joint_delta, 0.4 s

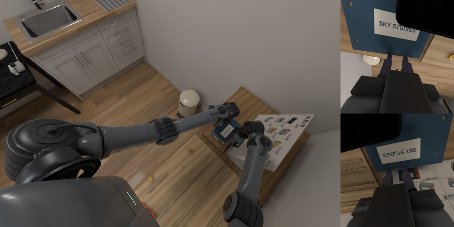R joints 40 -5 -12 44 -34 -83 -43, 609 -95 105, 0 0 -100, 100 -2 0, 30. L joints 41 -13 -17 40 -4 -82 -66, 612 37 105, 1 2 -100, -100 1 -1, 30. Torso joints 595. Base. Head 47 66. Camera 201 43 885, 28 30 -91, 73 -68 0

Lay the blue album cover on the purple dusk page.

R444496522592465457524499 L437510488608495455509500 B500500500 E500500
